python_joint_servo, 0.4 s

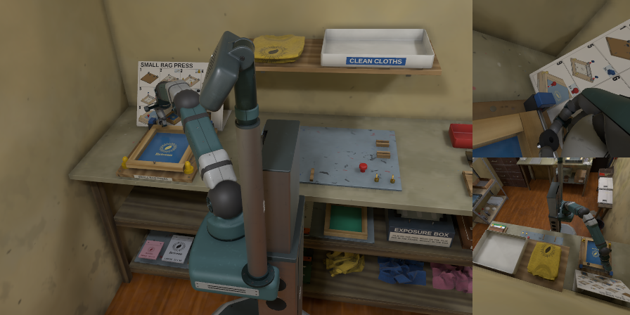R joints 54 52 60 32 0, 508 -598 66, 0 0 -100, 58 -81 0, 11, tips 17 27 106, 18 62 108, 6 44 63. Torso joints 505. Base. Camera -236 923 1004, 22 -79 -57, -97 -22 -7
arm.servo_j([0.948, 0.905, 1.039, 0.553, -0.003])
arm.gripper.move(0.011)
arm.move_thumb(0.017, 0.027, 0.106)
arm.move_index(0.018, 0.062, 0.108)
arm.move_middle(0.006, 0.044, 0.063)
torso.move(0.505)
base.move(0.000, 0.000, 0.000)

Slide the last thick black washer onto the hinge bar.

arm.servo_j([0.949, 0.918, 1.048, 0.531, -0.003])
arm.gripper.move(0.000)
arm.move_thumb(0.017, 0.029, 0.105)
arm.move_index(0.019, 0.058, 0.106)
arm.move_middle(0.006, 0.045, 0.063)
